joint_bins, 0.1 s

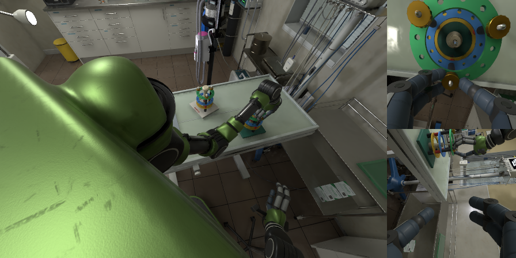R joints -25 -35 144 0 -68 1, 408 -73 197, 90 40 -17, 16 7 99, 49, tips 0 -34 145, 12 33 146, -12 33 146. L joints 1 33 85 13 -80 161, 702 206 169, 0 0 -100, 94 -35 -1, 18, tips 0 18 146, 12 -17 147, -12 -16 147. Torso joints 655. Base. Head 52 57. Camera 76 55 812, 34 43 -83, 79 -62 0

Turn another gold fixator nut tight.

128 128 128 128 128 128 100 128 128 128 128 128 128 128 128 128 131 133 119 148 114 93 0 128 127 127 128 128 128 128 129 128 128 128 128 128 128 128
